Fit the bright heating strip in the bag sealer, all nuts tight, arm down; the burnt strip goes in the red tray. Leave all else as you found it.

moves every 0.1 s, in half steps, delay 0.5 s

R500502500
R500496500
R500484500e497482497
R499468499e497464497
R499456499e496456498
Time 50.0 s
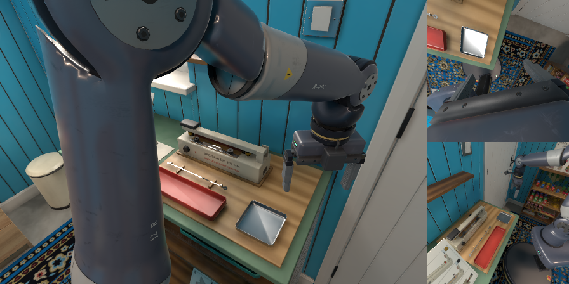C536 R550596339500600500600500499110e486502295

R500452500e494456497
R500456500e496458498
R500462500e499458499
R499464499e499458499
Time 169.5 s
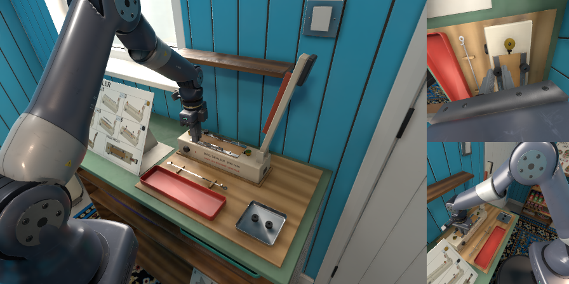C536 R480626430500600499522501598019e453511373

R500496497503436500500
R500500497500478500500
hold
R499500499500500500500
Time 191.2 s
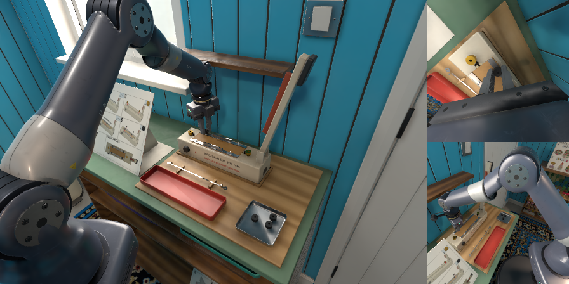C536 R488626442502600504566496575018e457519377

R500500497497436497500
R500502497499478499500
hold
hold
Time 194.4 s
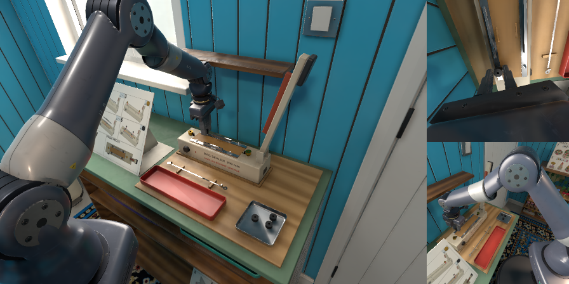C536 R488626441503600504436505424024e457519377

R500500497499482499492
R500500497499460499500
R499502499499430499500
R499502499499404496500
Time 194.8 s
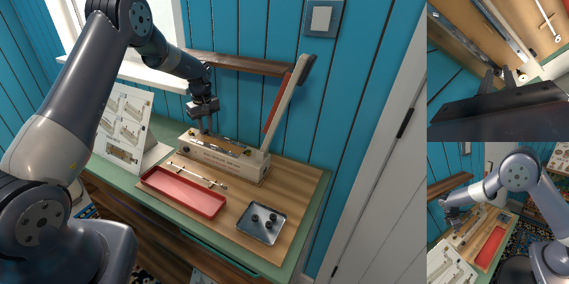C536 R488626442503600504412505454024e457519377

R499502499497394494500
R499502499497394494497
R499502499496392496500
R499502499496392496500
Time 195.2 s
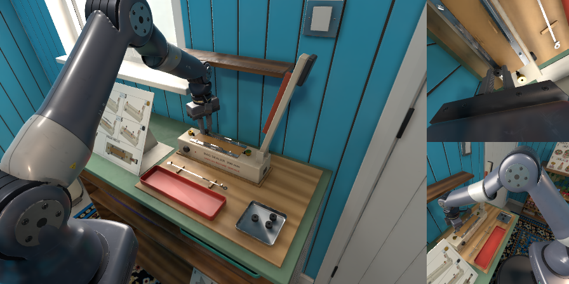C536 R488626441503600504423505436019e457519377

R500502497497392497500
R500502497499392496500
R500502497497392494500
R500502497496392496500
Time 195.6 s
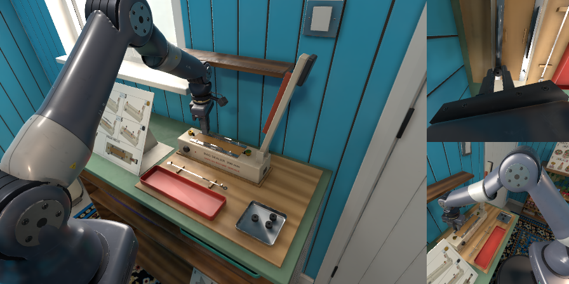C536 R488626442503600504493505400019e457519377

R500502497496392496500
R500502497497394494500
R500502497497392494500
R500502497497392494500
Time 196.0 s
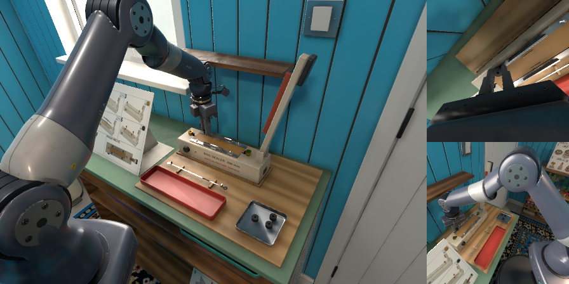C536 R488626442503600505569502428018e457519377

R500502497497392494500
R500502497496394493500
R500502497496390493500
R500500497497392494500
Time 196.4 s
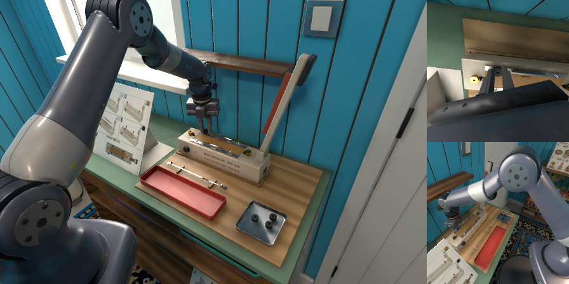C536 R488626442502600504600498501018e457519377

R500500497497392494500
R500500497497392494500
R500500497497390494500
R501500499497398494500
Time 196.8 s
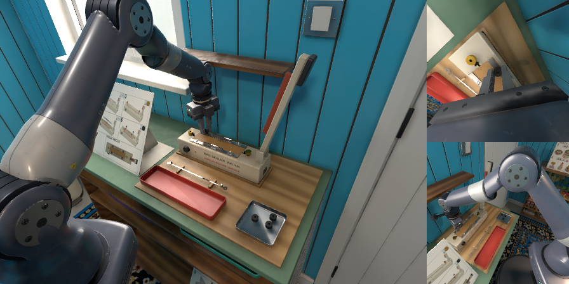C536 R488626442503600504566495575018e457519377

R501502499497438497500
R501502499499480499500
hold
hold
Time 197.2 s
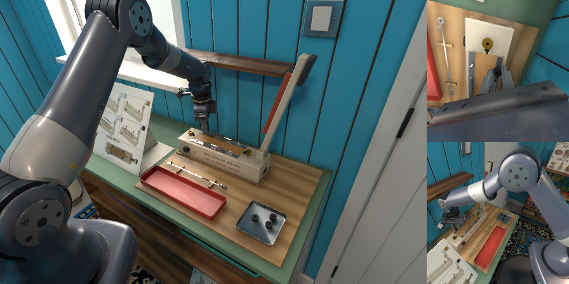C536 R488626442503600504490496599018e456519377

R501502499501518501506
R500502497501540501500
R500502497503570503500
R499500499503594503500
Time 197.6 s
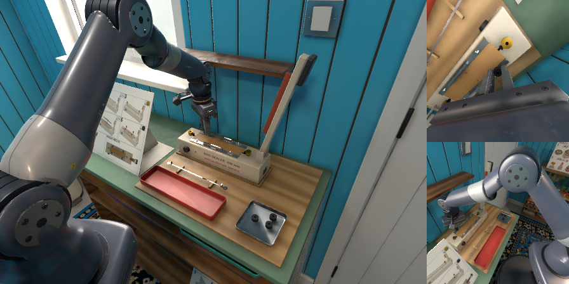C536 R488626441503600504453498588018e456519377

R500500500503604503500
R500500500504610504500
R500500497504610504500
R500500497503608506500
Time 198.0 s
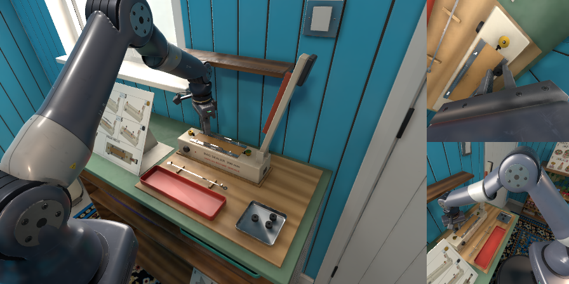C536 R488626441503600504474497596024e457519377

R499502499503608506500
R499502499504610504500
R499500499504606504500
R500500497503606506500
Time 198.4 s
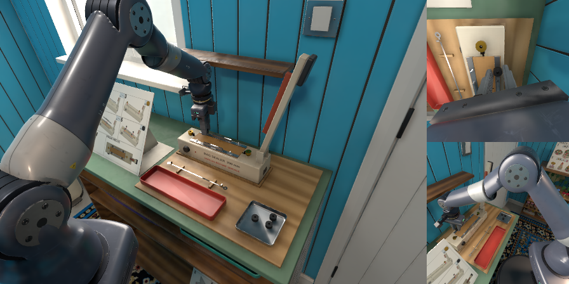C536 R488626442503600504551495586024e457519377

R500500497503608506500
R499502499504610504500
R499500499503608503500
R500500497503606506500
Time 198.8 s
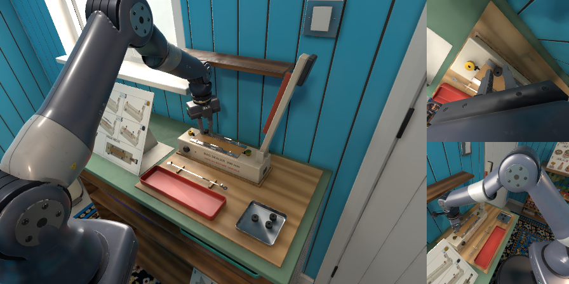C536 R488626441503600504598496520024e456519377

R501502499503608506500
R501502499504608504500
R499500499504608504500
R499500499504608504500
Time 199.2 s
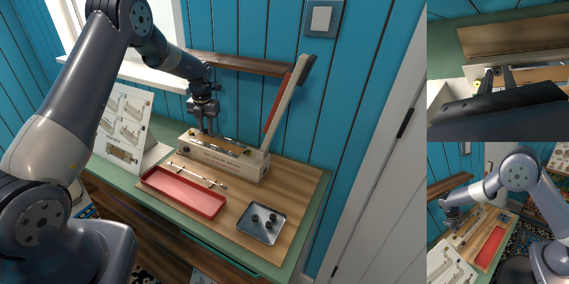C536 R488626441503600504581500442024e456518377

R499502499503608506500
R499502499503608506500
R501500499504606504500
R500500497503600503500
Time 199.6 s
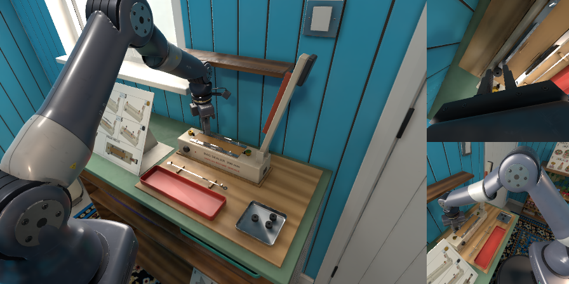C536 R488626441503600504512504401024e457518377

R500500497501562501500
R499500499501522501500
hold
R500502497500500500500
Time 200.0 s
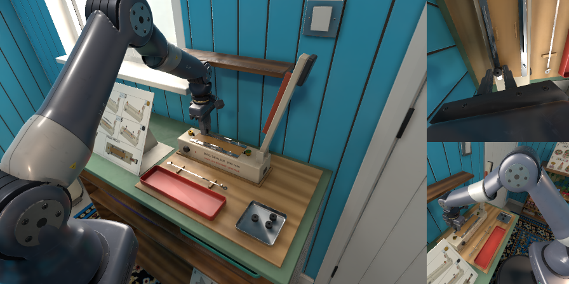C536 R488626442502600504435505424024e457519377

hold
R500502500500496500491
R500500500499482499500
R499500499499462499500
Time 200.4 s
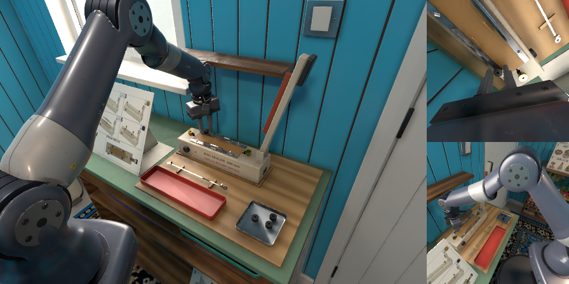C536 R488626441503600504412504454024e457518377

R499500499500432497500
R499500499499406496500
R499500499497394494500
R499500499497392494500
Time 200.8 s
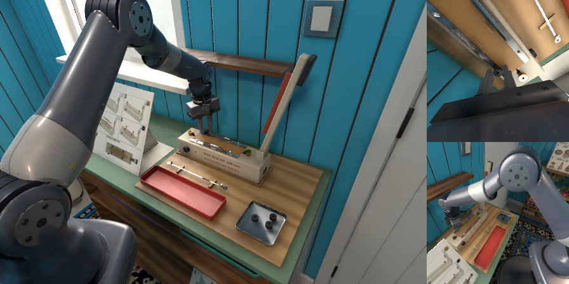C536 R488626441503600504413504451019e457519377

R499500499496392496500
R499500499496392496500
R500500497499392496500
R500500497499394496500
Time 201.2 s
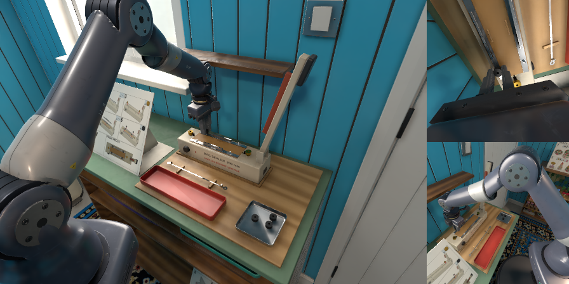C536 R488626441503600504454505411018e457519377

R500500497496394496500
R500500497495392494500
R500500497497392494500
R500500497497392494500
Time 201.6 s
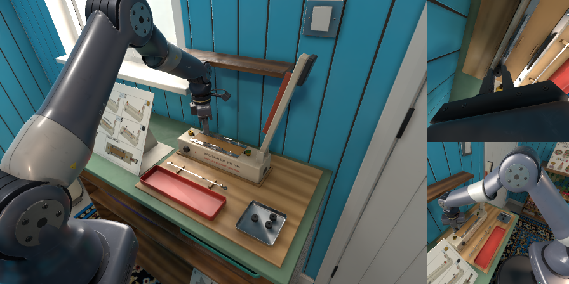C536 R488626442503600504534503406018e457518377

R500500497497390494500
R500502497496392493500
R500502497496392493500
R500502497497392494500
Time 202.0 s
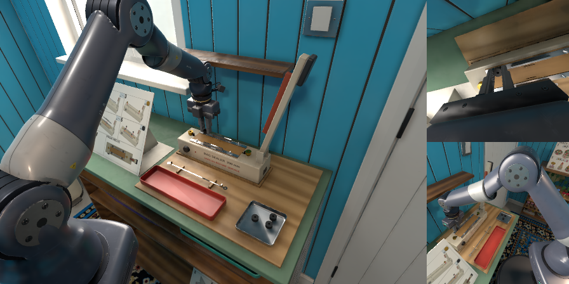C536 R488626442502600504592500461018e457519377

R500502497497392494500
R500500497497392494500
R500500497497392494500
R500502497497392494500
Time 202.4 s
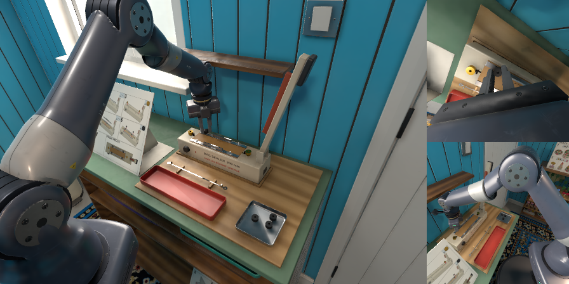C536 R488626442502600504591496541018e457519377

R501502499497390494500
R501500499497400494500
R501500499499438496500
hold
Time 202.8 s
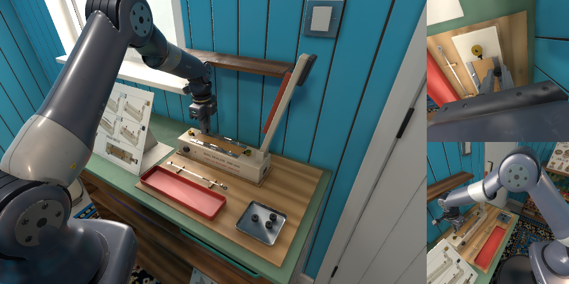C536 R488626442502600504531496595018e457519377

R501502499501496499500
hold
hold
R501502499500518500506
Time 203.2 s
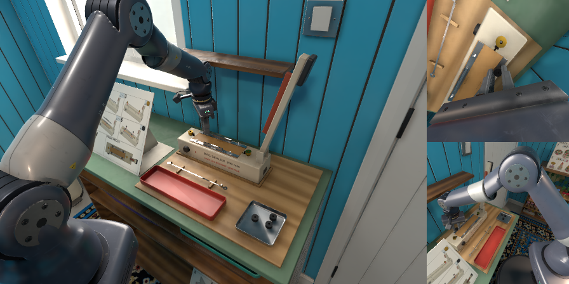C536 R488626441503600504457498590018e456519377

R501502499501542501500
R500500497503572503500
R500500497504596504500
R499500499504606504500
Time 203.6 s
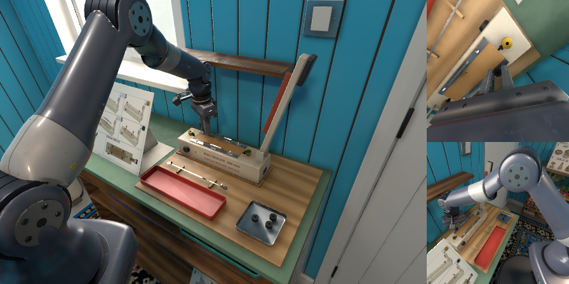C536 R488626441503600504453498588018e456519377

R499502499503610506500
R499502499503608506500
R500500497504610504500
R500500497504610504500
